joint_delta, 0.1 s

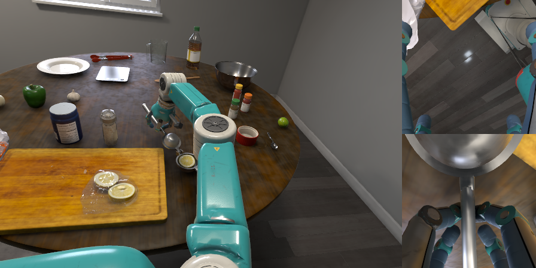R joints 90 40 -78 37 -78 73 122, 692 -280 983, 27 16 -95, 27 93 24, 20, tips 0 -12 125, 8 0 121, 0 22 123, -23 0 123. L joints 116 65 -66 106 -53 106 -16, 351 188 1210, 0 0 -100, 0 -100 0, 126, tips 0 73 123, 73 0 123, 0 -73 123, -73 0 123. Torso joints 420. Camera -46 -190 1487, 77 -28 -57, -25 -96 13

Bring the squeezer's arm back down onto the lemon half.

R531515497506503547505499t500501500i511500505m500500500r500500501
